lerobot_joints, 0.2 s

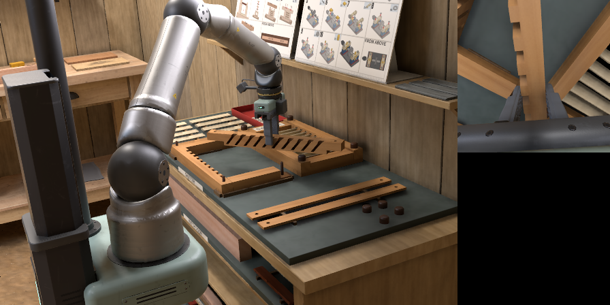R joints -47 43 -15 81 12 58 82, 523 368 122, 1 0 -100, 79 61 1, 32. Torso joints 480. Base. Camera -215 -1044 640, 37 87 -33, 91 -42 -8
{"j1.pos": -47.1, "j2.pos": 42.8, "j3.pos": -15.4, "j4.pos": 80.6, "j5.pos": 12.0, "j6.pos": 57.8, "j7.pos": 81.7, "grip.pos": 29, "t1.pos": 479.6, "forward.pos": 0.0, "left.pos": 0.0, "turn_left.pos": 0.0}

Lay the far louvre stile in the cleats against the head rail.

{"j1.pos": -50.1, "j2.pos": 45.9, "j3.pos": -17.3, "j4.pos": 75.3, "j5.pos": 13.8, "j6.pos": 60.6, "j7.pos": 92.5, "grip.pos": 0, "t1.pos": 479.7, "forward.pos": 0.0, "left.pos": -0.1, "turn_left.pos": 0.0}
